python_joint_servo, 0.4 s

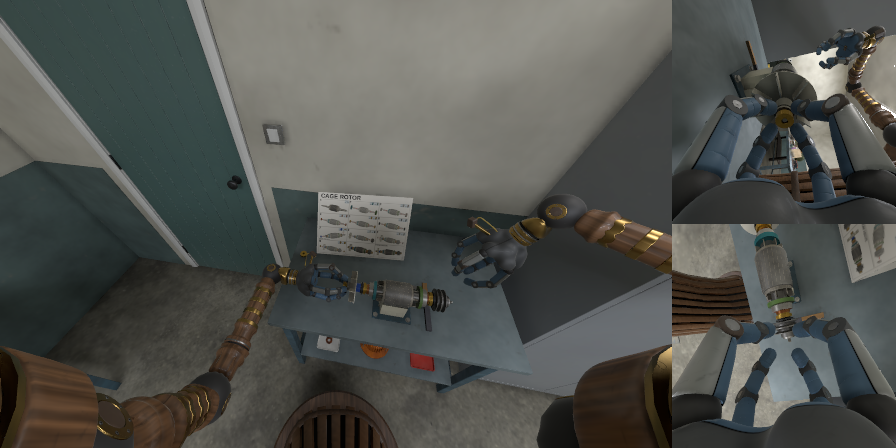R joints 91 89 -101 120 106 -69 95, 494 -401 287, 1 42 -91, 34 -85 -40, 42, tips 0 -31 179, 30 0 179, 0 30 179, -31 0 179. L joints 53 14 -67 78 103 -89 118, 540 -29 115, -18 -98 0, 55 -10 83, 35, tips 0 27 179, 27 0 178, 0 -28 178, -28 0 178. Torso joints 471. Base. Head 0 46. Camera 115 -3 896, 69 0 -72, 0 -100 0
right.servo_j([1.583, 1.548, -1.755, 2.102, 1.852, -1.211, 1.656])
right.gripper.move(0.042)
right.move_thumb(0.000, -0.031, 0.179)
right.move_index(0.030, 0.000, 0.179)
right.move_middle(0.000, 0.030, 0.179)
right.move_ring(-0.031, 0.000, 0.179)
left.servo_j([0.932, 0.249, -1.161, 1.368, 1.799, -1.553, 2.056])
left.gripper.move(0.035)
left.move_thumb(0.000, 0.027, 0.179)
left.move_index(0.027, 0.000, 0.178)
left.move_middle(0.000, -0.028, 0.178)
left.move_ring(-0.028, 0.000, 0.178)
torso.move(0.471)
base.move(0.000, 0.000, 0.000)
head.move(-0.002, 0.804)

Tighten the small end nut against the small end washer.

right.move_index(0.031, 0.000, 0.179)
right.move_middle(0.000, 0.031, 0.179)
left.servo_j([0.988, 0.278, -1.258, 1.372, 1.842, -1.513, 2.822])
left.gripper.move(0.017)
left.move_thumb(0.000, 0.016, 0.179)
left.move_index(0.016, 0.000, 0.178)
left.move_middle(0.000, -0.017, 0.178)
left.move_ring(-0.017, 0.000, 0.178)
head.move(-0.004, 0.807)
